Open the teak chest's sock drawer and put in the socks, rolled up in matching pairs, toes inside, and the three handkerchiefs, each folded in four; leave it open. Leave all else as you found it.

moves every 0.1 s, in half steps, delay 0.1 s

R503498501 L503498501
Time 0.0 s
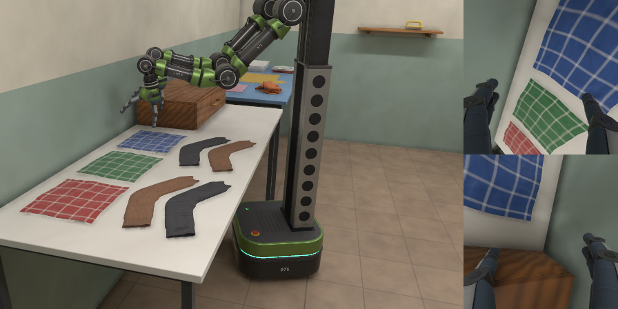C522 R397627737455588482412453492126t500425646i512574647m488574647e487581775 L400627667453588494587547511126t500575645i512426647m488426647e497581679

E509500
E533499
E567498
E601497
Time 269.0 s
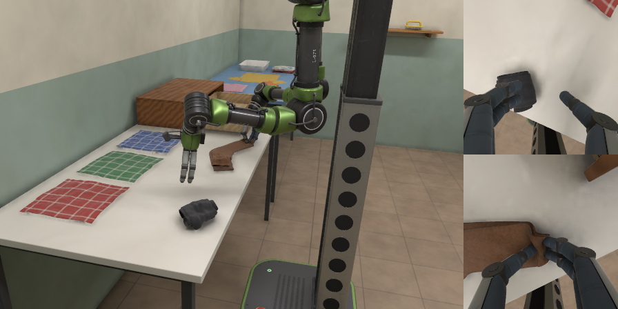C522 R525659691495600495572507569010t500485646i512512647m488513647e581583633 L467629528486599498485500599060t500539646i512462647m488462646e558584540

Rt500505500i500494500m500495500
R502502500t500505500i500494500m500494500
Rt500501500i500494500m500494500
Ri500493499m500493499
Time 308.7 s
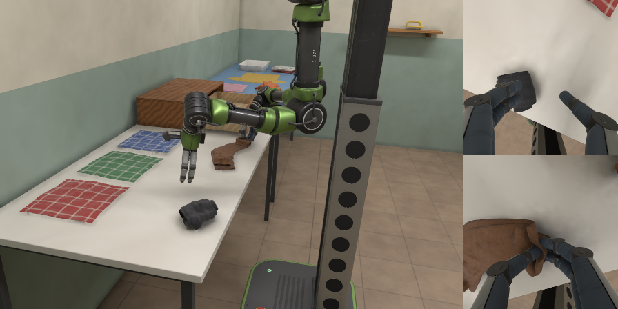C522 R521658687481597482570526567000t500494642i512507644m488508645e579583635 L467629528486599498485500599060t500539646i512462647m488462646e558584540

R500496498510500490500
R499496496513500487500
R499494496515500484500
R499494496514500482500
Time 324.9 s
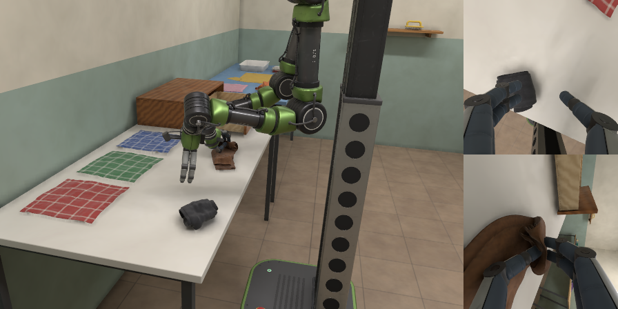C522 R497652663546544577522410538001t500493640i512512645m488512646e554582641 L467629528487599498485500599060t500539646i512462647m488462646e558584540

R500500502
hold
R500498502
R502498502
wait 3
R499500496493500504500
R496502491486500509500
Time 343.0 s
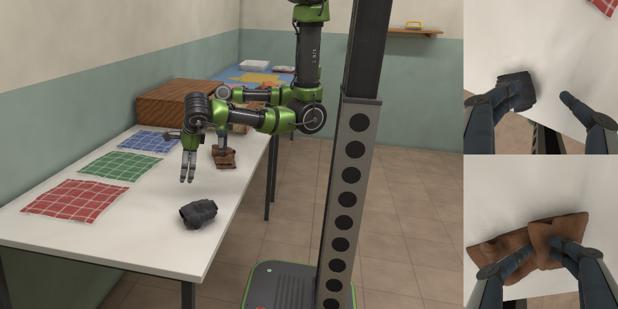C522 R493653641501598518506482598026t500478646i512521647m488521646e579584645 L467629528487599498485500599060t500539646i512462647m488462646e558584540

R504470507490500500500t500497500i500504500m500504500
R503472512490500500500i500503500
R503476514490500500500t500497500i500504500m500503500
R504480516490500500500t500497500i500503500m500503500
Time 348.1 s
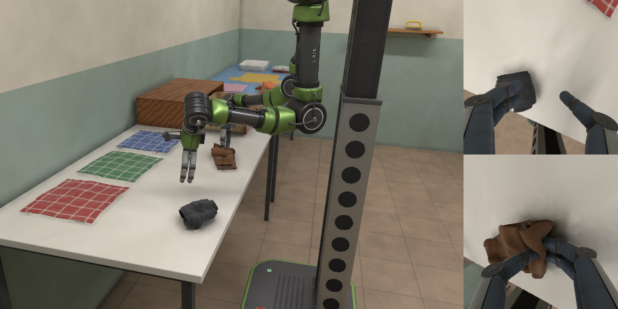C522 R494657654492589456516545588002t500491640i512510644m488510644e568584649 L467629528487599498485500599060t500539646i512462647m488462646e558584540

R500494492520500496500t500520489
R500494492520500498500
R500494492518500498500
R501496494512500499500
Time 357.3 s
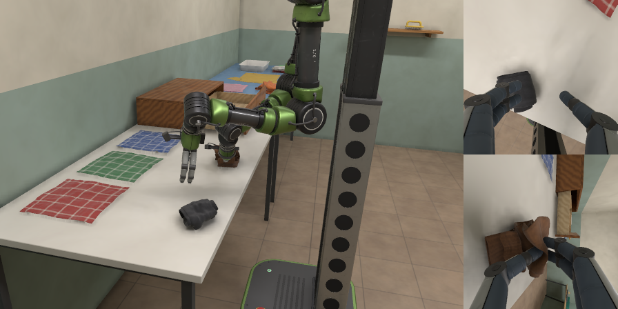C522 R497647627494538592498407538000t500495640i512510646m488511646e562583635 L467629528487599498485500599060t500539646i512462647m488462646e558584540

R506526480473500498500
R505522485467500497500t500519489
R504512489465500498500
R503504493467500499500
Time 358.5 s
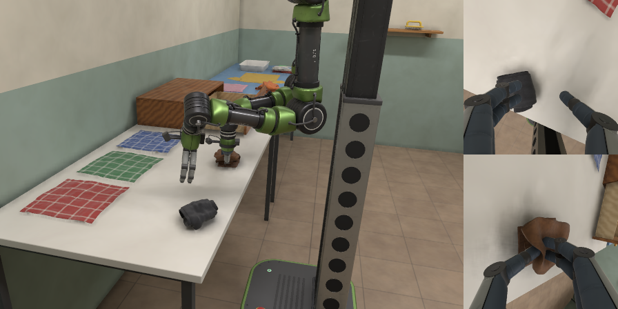C522 R498652622496577564495436577005t500490643i512511646m488512646e572584644 L467629528487599498485500599060t500539646i512462647m488462646e558584540

R502500498452500498500t500494501i500505500m500505500
R502500500457500500500t500496500i500504500m500504500
R500500498459500499500t500498500i500503500m500503500
R502500500463500498500
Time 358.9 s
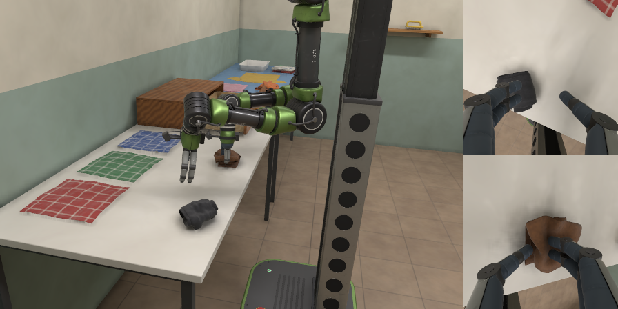C522 R498653621498591541494459591023t500479646i512519646m488519646e577584646 L467629528486599498485500599060t500539646i512462647m488462646e558584540

R502498500465500498500
R502500502475500499500m500501500
Ri500501500m500501500
hold
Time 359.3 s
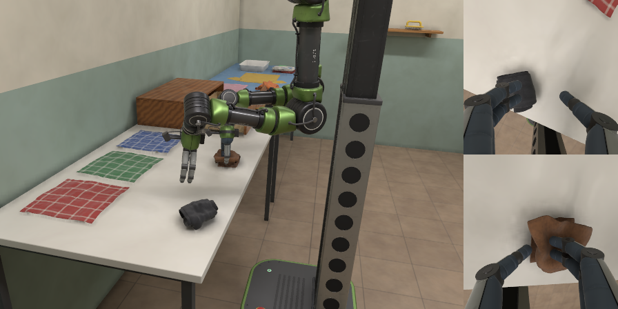C522 R498653620499598522494478597027t500477646i512522647m488522647e580584647 L467629528487599498485500599060t500539646i512462647m488462646e558584540

hold
hold
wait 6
R502488502496500499500t500498500i500501500m500502500
R503478505492500500500t500497500i500503500m500504500
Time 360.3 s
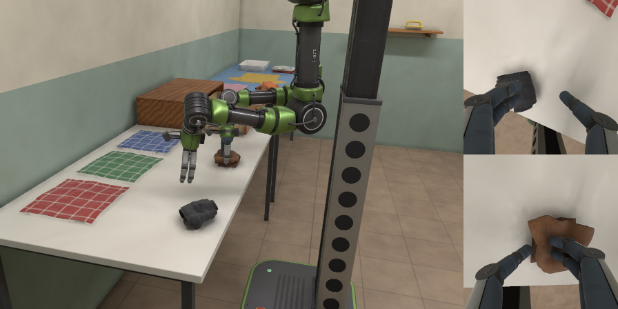C522 R498653620498598520494480598028t500477646i512522647m488522647e581584647 L467629528487599498485500599060t500539646i512462647m488462646e558584540

R502470508489500498500
R502470508489500498500t500496500i500504500m500504500
R502474510492500500500
R500478510494500499500t500496500i500503500m500503500
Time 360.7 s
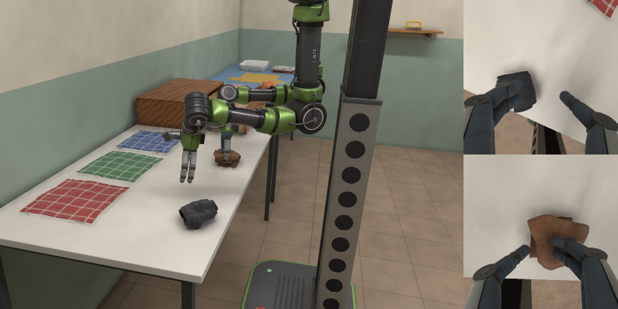C522 R498648621499599515494485599035t500474646i512526647m488526647e581584647 L467629528487599498485500599060t500539646i512462647m488462646e558584540

R501482512t500496500i500503500m500503500
R501484512496500499500i500504500m500503500
R503484512t500496500i500504500m500504500
R503484512496500501500i500504500
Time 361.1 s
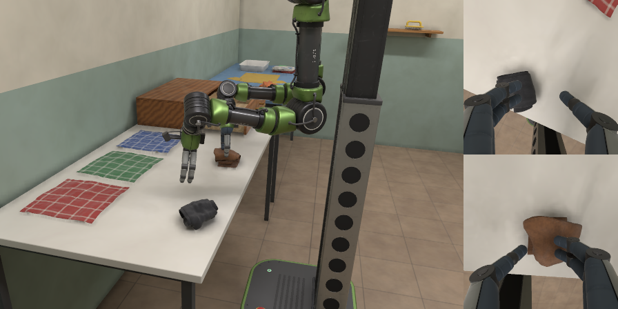C522 R498645623500599512494488599043t500469646i512529647m488529647e582584646 L467629528487599498485500599060t500539646i512462647m488462646e558584540

R501484512496500501500t500496500i500504500m500504500
R501484514496500501500
R501484512496500499500t500495500i500505500m500505500
R503484512496500499500i500503500
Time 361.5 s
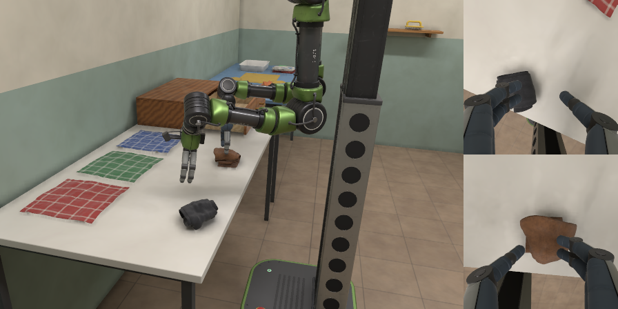C522 R497643625499600510494490599051t500466646i512533647m488533647e582584646 L467629528487599498485500599060t500539646i512462647m488462646e558584540

R501484512t500495500i500505500m500505500
R501486512496500501500m500504500
R502490510
R503494505
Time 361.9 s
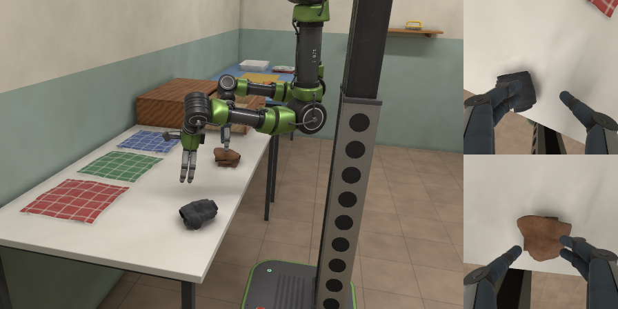C522 R497641627499600507494493600060t500461646i512538647m488538647e582584646 L467629528487599498485500599060t500539646i512462647m488462646e558584540

hold
hold
hold
R505506493502504500500t500503500i500498500m500498500
R507514484502508500500t500509498i500493499m500493499
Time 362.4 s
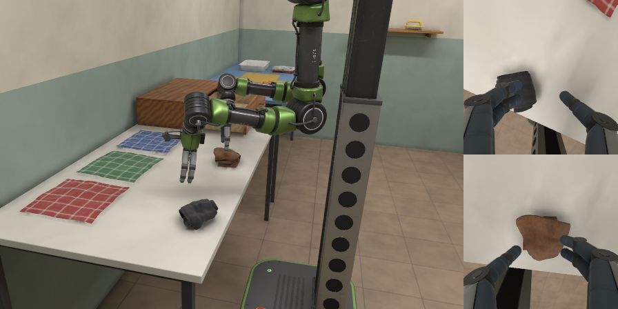C522 R497640627499600507494493600061t500460646i512538647m488539647e583584646 L467629528487599498485500599060t500539646i512462647m488462646e558584540

R513528475502514500500t500505500i500495500m500495500
R514540470504516501500t500505500i500495500m500495500
R513550477504516501500t500501500i500499500m500499500
R507554486502514502500t500511498i500492499m500492499
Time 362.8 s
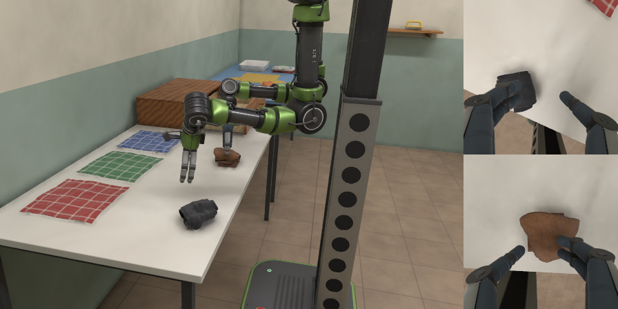C522 R499645623500600509501491600049t500467645i512533646m488533646e584583646 L467629528486599498485500599060t500539646i512462647m488462646e558584540

R505550495t500501500i500498500m500497500
R502540500500504500500t500509498i500493499m500493499
R502524500t500496501i500501501m500501501
R502512500
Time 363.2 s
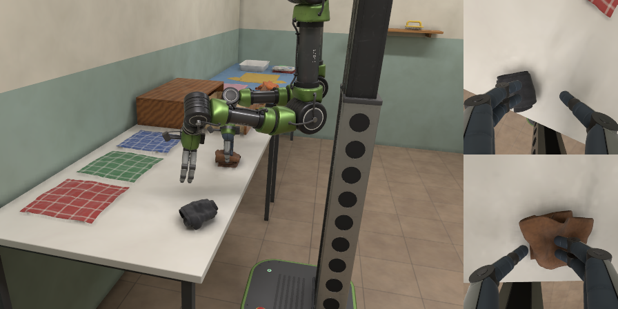C522 R499653622501600510506490599038t500473644i512528646m488528646e585583647 L467629528487599498485500599060t500539646i512462647m488462646e558584540

Ri500503501m500503501
Ri500503501
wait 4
Ri500502500
hold
hold
hold
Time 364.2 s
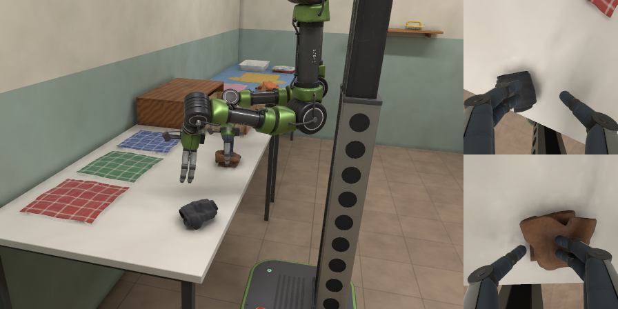C522 R499654622501599510506490599045t500469645i512531647m488530647e584583647 L467629528486599498485500599060t500539646i512462647m488462646e558584540

R501500504502500500500t500503500i500498500m500498500
R501500506504500501500t500511497i500491498m500491498
R501500506506500501500t500505500i500495500m500495500
R502500508506500501500t500504500i500496500m500496500
R501500506506500499500t500501502i500497501m500497501
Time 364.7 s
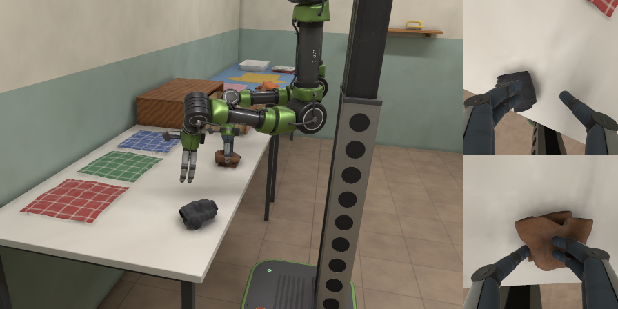C522 R499654623501599513506487599033t500475644i512526646m488525646e584583647 L467629528487599498485500599060t500539646i512462647m488462646e558584540

R502500508506500499500t500506499i500495499m500495499
R504502507506500501500t500519493i500485496m500485496
R504502507506500501500t500530485i500476491m500476491
R503500505506500501500t500527486i500477492m500477492
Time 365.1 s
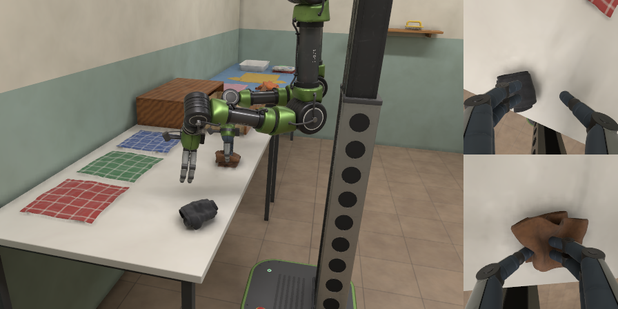C522 R499654624501599516506484598014t500486642i512517644m488517644e584583647 L467629528487599498485500599060t500539646i512462647m488462646e558584540

R501500506506500501500t500518491i500483494m500483494
R501498506508500500500i500484494m500484494
R502500508508500498500t500517492m500483493
R502500508508500498500t500518491i500484493
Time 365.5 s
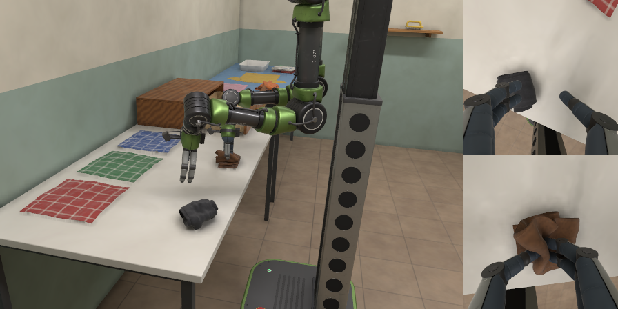C522 R500654625501598520506480598002t500492639i512511643m488511643e584583647 L467629528487599498485500599060t500539646i512462647m488462646e558584540

R502500508508500498500
R504500507t500519490i500483493m500482492
R504498507
hold
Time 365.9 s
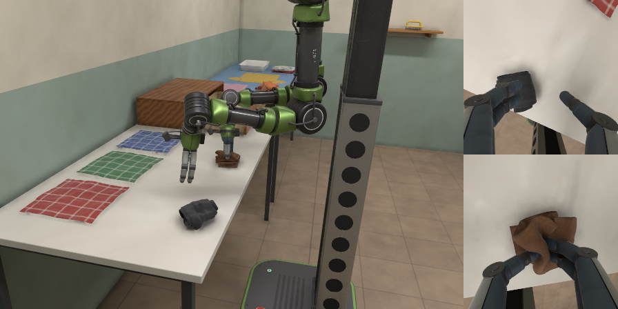C522 R500654627502597524506476597001t500493640i512511644m488512644e583584647 L467629528487599498485500599060t500539646i512462647m488462646e558584540

R501498506i500482492m500481492
hold
Rt500520489
R502500502m500481491
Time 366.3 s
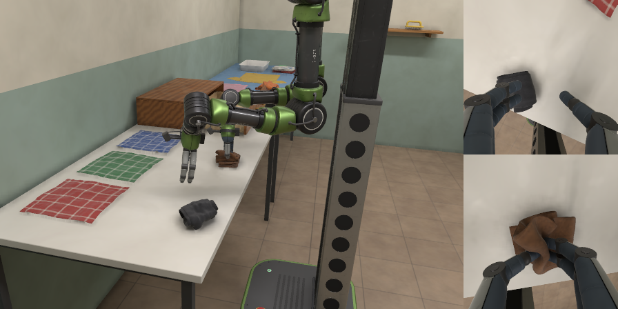C522 R500654627502597524506476597001t500493641i512511644m488511645e583584647 L467629528487599498485500599060t500539646i512462647m488462646e558584540

hold
Rm500480491
hold
hold
Ri500481491
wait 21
R503492503494500501500
R502484508490500502500
R504474516482500502500
R503466522478502503500
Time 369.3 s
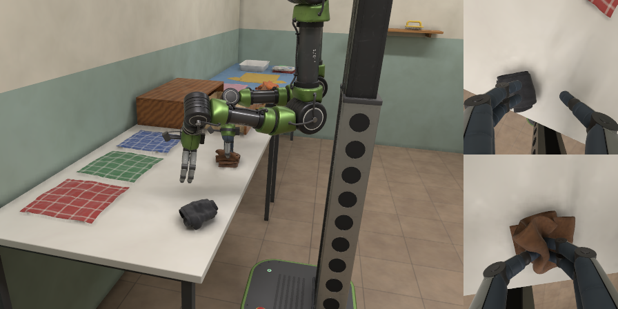C522 R500653628502598522506478597001t500493641i512510644m488511645e584583647 L467629528487599498485500599060t500539646i512462647m488462646e558584540

R504460528472502502500t500521488
R504456534468504503500
R503460542466506504500
R505468548466508504500
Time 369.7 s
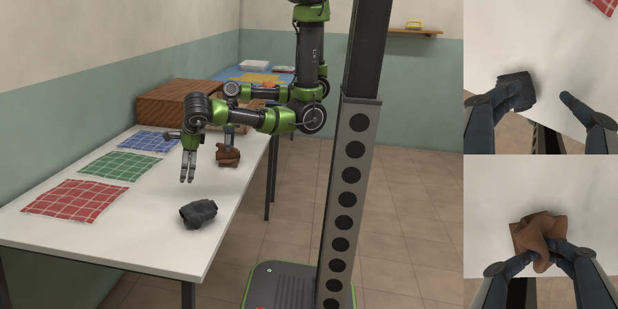C522 R500647632500600507507493599001t500493641i512510644m488511645e587583645 L467629528487599498485500599060t500539646i512462647m488462646e558584540

R505476556466510504500
R506484562466510504500
R506494570468510505500
R507508574468510505500
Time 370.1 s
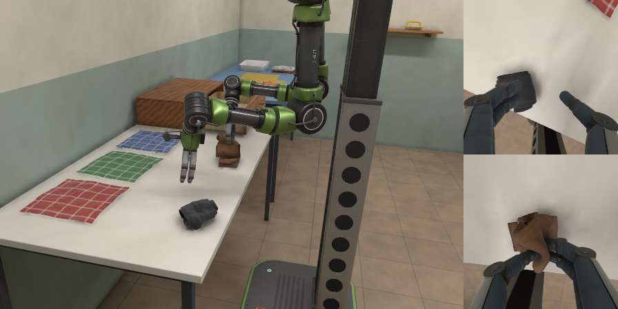C522 R500642640498599487512513598001t500492641i512510644m488511645e587583642 L467629528486599498485500599060t500539646i512462647m488462646e558584540

R507526574470512505500
R506542570474512504500
R503552559484510502500
R504554546492508502500
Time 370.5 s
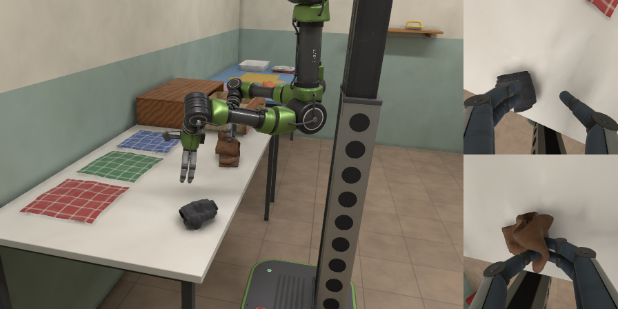C522 R501646652494595470518531593001t500492641i512510644m488511645e580584641 L467629528486599498485500599060t500539646i512462647m488462646e558584540

R503550530498506500500
R502540520
R502524510
hold
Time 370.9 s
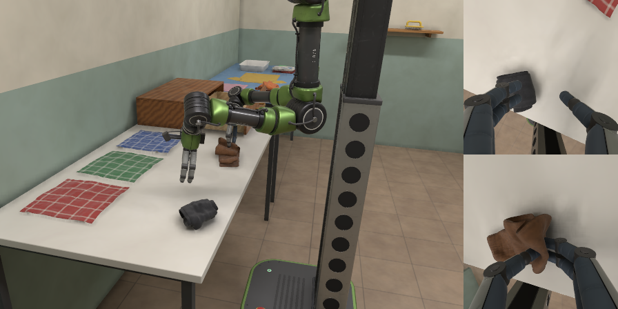C522 R501654658492594466521535591001t500492641i512510644m488511645e576584644 L467629528486599498485500599060t500539646i512462647m488462646e558584540

hold
hold
R502500500
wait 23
R502498500502500500500
R500498500504500499500t500521488i500483492
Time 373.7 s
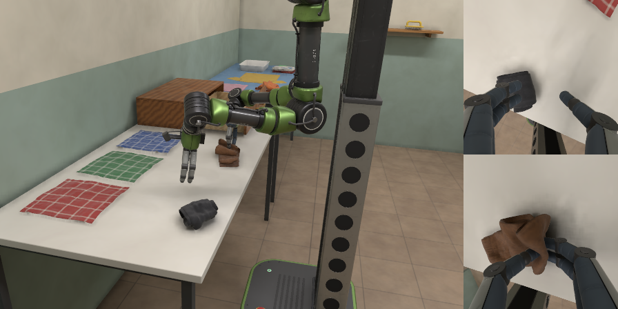C522 R501656659492594467522534591001t500492641i512510644m488511645e576584644 L467629528486599498485500599060t500539646i512462647m488462646e558584540

Rt500519490i500484493m500483492
R502498498504500499500t500518490i500485493
R502496498504500499500t500513494i500489496m500488495
R502496498506500499500t500499501i500499500m500499500
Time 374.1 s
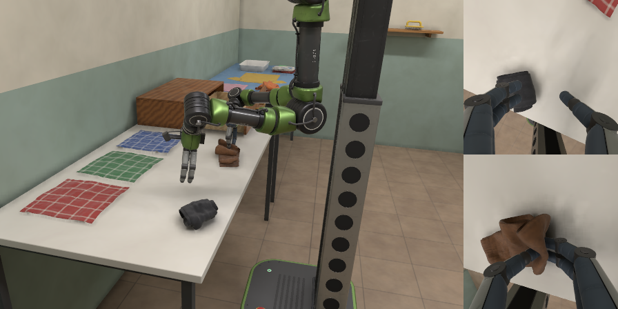C522 R501655659493595468522532592001t500492641i512510644m488511645e576584644 L467629528486599498485500599060t500539646i512462647m488462646e558584540

R502496500t500490504i500507502m500506502
R502496500504502499500t500487504i500509502m500509502
R502496500504502499500t500486503i500510501m500510501
R502496500506500499500t500489502i500506501m500506501
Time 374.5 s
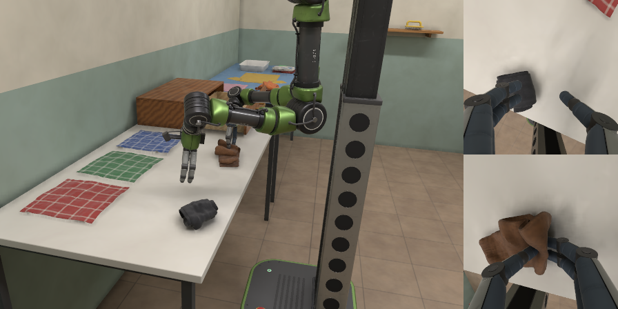C522 R501655659493595471522530593013t500485644i512515646m488515646e577584643 L467629528486599498485500599060t500539646i512462647m488462646e558584540

R500488498510498498500t500494500i500505500m500505500
R499480494516498496500t500497500i500504500m500504500
R498472492518498496500i500504500
R498470492520498496500t500497500i500504500m500504500
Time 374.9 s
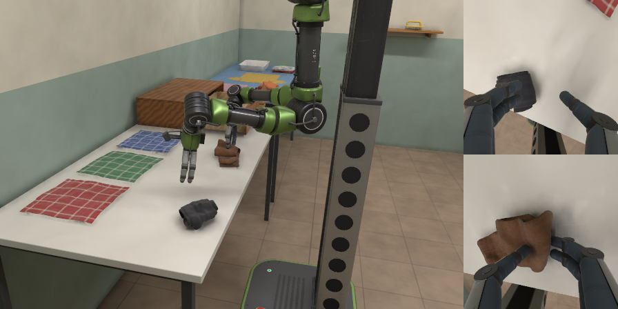C522 R501653659495597476522525594030t500475646i512522647m488522647e578584643 L467629528487599498485500599060t500539646i512462647m488462646e558584540

R498468492520498496500i500504500m500504500
R498470490520498498500t500497500m500504500
R495476479520498498500t500498500i500503500
R492484467522496497500t500497500m500502500
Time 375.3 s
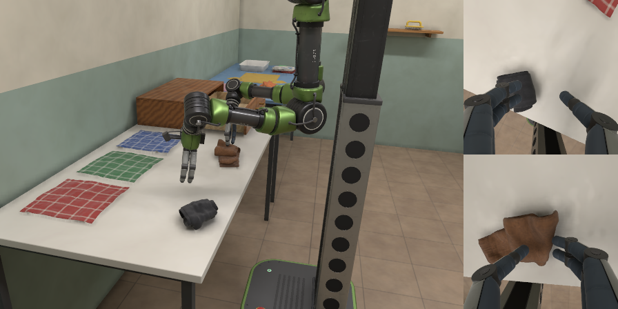C522 R500648658497599487522513597037t500472646i512526647m488527647e581584642 L467629528486599498485500599060t500539646i512462647m488462646e558584540

R490490457521494495500t500498500i500502500
R490494455521494495500
R493500461520496496500
R495508470516498498500
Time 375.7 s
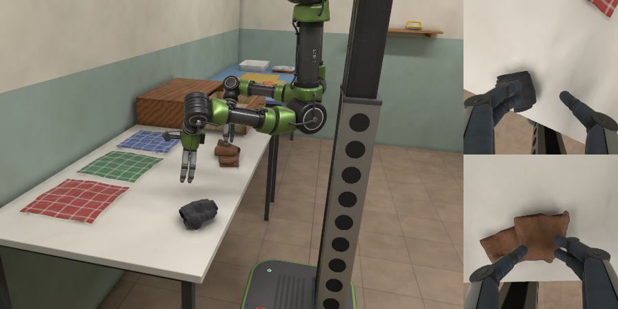C522 R499646652500600500519500598041t500470646i512529647m488528647e584583642 L467629528487599498485500599060t500539646i512462647m488462646e558584540

R499514476512500499500
R498518480510500500500
R501526485
R501532494502500500500
